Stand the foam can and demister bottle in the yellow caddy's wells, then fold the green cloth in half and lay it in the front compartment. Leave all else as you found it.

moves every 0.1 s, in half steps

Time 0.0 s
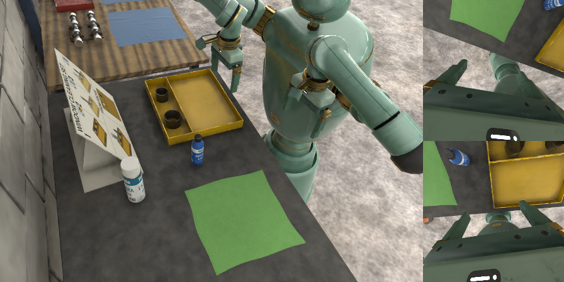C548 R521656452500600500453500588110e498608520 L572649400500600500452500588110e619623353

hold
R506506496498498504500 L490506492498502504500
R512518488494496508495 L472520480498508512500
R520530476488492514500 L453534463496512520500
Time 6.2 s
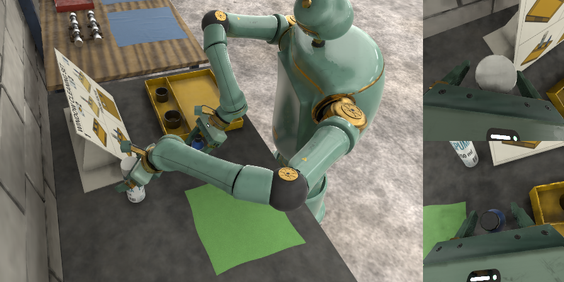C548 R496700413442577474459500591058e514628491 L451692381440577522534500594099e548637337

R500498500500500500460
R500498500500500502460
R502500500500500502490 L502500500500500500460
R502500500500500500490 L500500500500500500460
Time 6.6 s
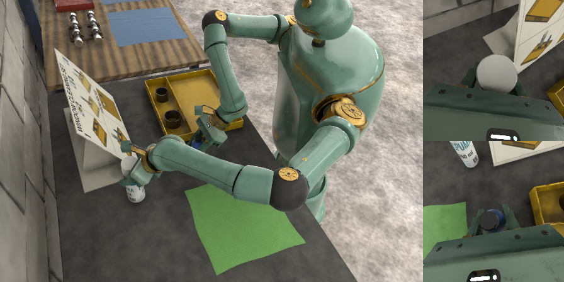C548 R496700413441576474459500591039e514628491 L451692381439577522534500594052e548637337

R500500500500500500490 L502500502500500500490
R500496500 L502496502500500500490
R502476500 L506480504500500500490
R502452504500500500500 L512458508e508470498
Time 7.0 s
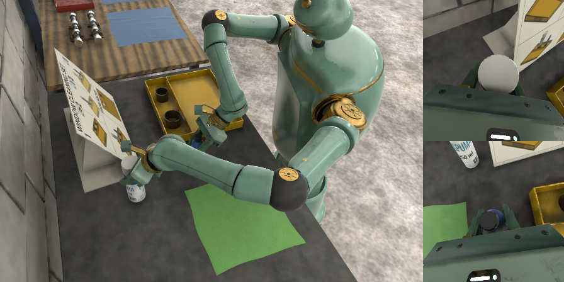C548 R496698413441577474459500591039e514627492 L452691382440577522534500594052e549636336

R500436524500502498500 L530440520
R495436550 L547436535
R493452576502504496500 L557450553498496496500
R492472598504508492500 L561470569498490492500
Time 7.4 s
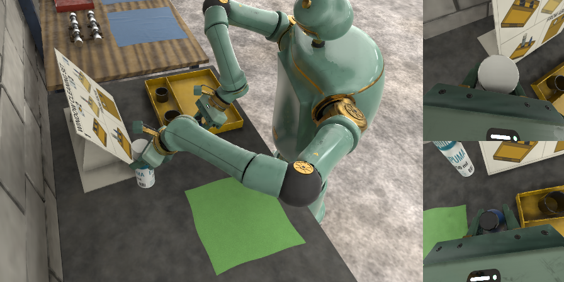C548 R495686423442578475461500592039e514618503 L461679389440577521533500595052e552628335

R490484608502510492500e497488596 L561484577498488490500
R490488608502508492500 L561490579498488490500
R490488608504508492500 L563492581498488490500
R490488610504508492500 L563492581498488490500
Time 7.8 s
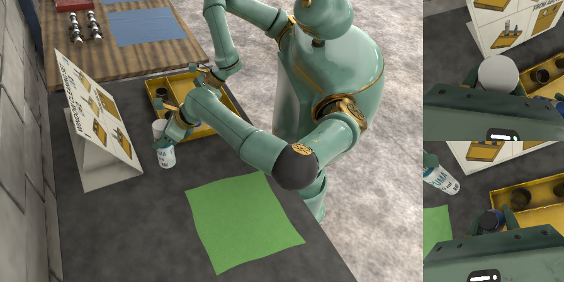C548 R493683446446582480466501594039e515615525 L474677406444582514523499597052e549620341

R490488610504508492500 L563492579498488490500
R490490610504508492500 L563490581498488490500
R490488608504508492500 L563490581498488490500
R492488608502510492500 L563490579498488492500
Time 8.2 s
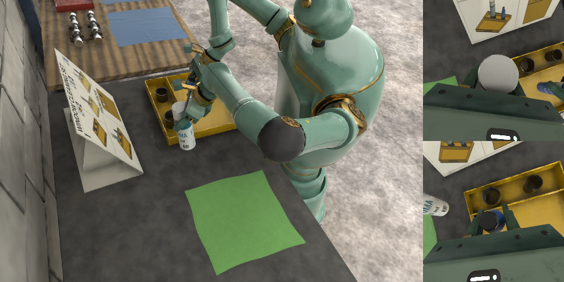C548 R491680470450585484472501596039e522615548 L487675423449586508514500599052e542613353

R492488608502510494500 L559492575498488492500
R490488610504508494500 L553492569500490492500
R490488610504508492500 L541492553500492494500
R492488608504508492500 L529496534500494496500
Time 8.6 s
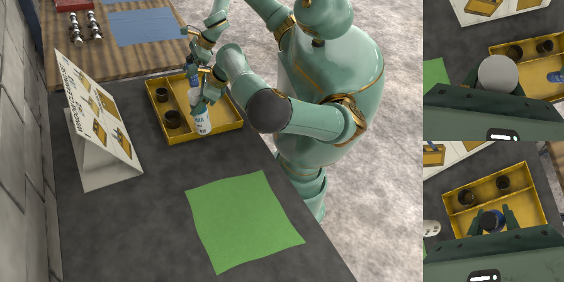C548 R489678494453588488478501597039e535618568 L499674438454588503506500600052e537608366

R492488602504508492500 L516498516
R493490596504508494500 L504496504500500498500
R493492574502506496500
R495494550502504496500 L502498500
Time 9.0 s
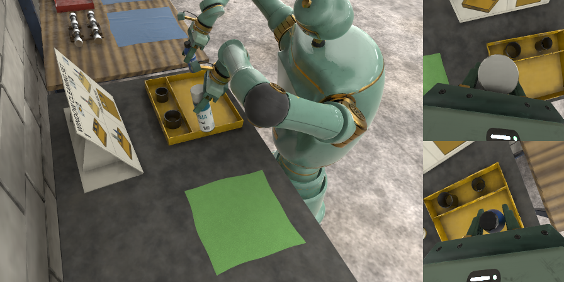C548 R487676512457590492482500598039e548624580 L500673440455589502505500600052e536607369

R498496526
hold
R502498502
hold
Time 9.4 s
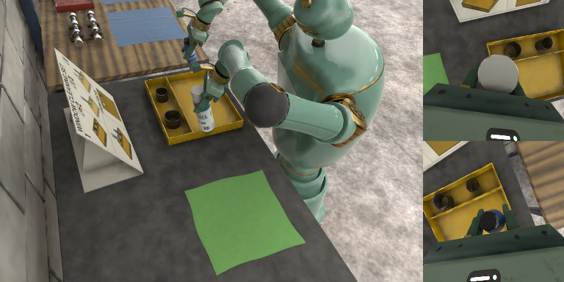C548 R487676517458590493483500599039e549625581 L500674440455589502505500600052e536607369

L500496502
L486498512
L470500522
L455500533
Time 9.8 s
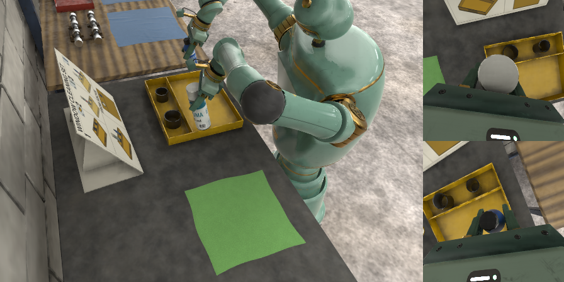C548 R487676517458590493483500599039e549625581 L497674442455589502505500600052e535608372

L447500541
L443500543
L441500541
L441500541502502502500
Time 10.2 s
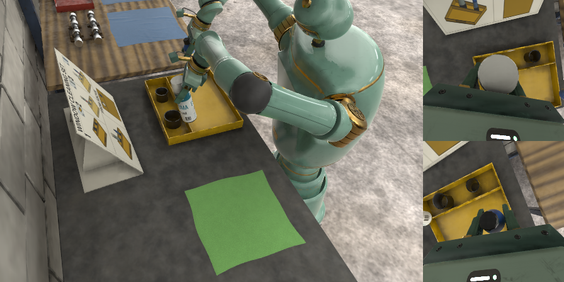C548 R487676517458590493483500599039e549625581 L482675453455589502505500600052e530611382

L443500543
L449498537
L458500531
L472510518
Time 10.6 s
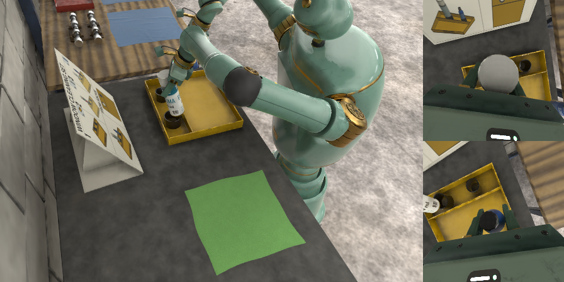C548 R487676517458590493483500599039e549625581 L472676461455589503505499600052e527615393

L484520506
L488520500
L490516500
L490512500
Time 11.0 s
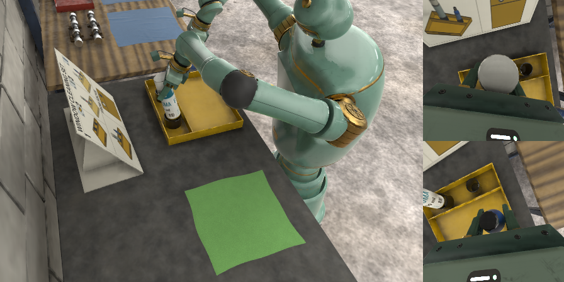C548 R487676517458590493483500599039e549625581 L469681461455589503505499600052e526618395

L488508500500500502500
L492506500500500504500
L498506498500500508500
L512506498502500518500
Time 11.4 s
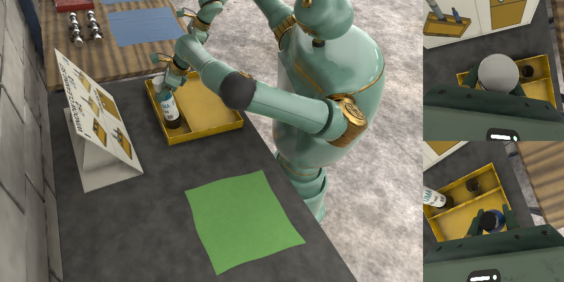C548 R487676517458590493483500599039e549625581 L468682461453588503505499600052e525620395

L524502496502500528500
L530500496502500528500
R502498500500502500500 L530498498502500522500
L520498500
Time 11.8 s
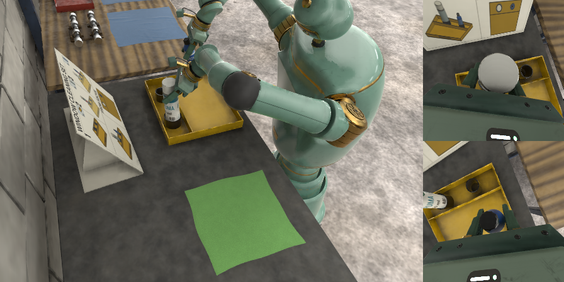C548 R487676517458590493484500599039e549625581 L473683461435576505506498600052e527617392

hold
hold
L504512500498500498500
L502524500
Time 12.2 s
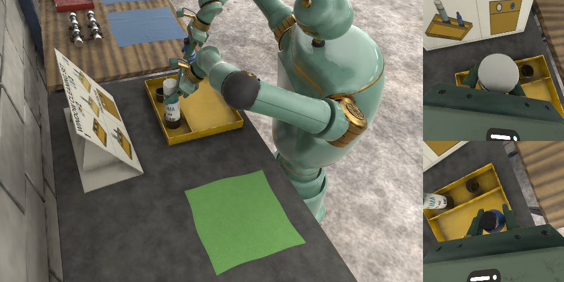C548 R487676517458590493484500599039e549625581 L474685461435576504506499600052e526617392

L502524498
L502520498
L504514500
L504508500
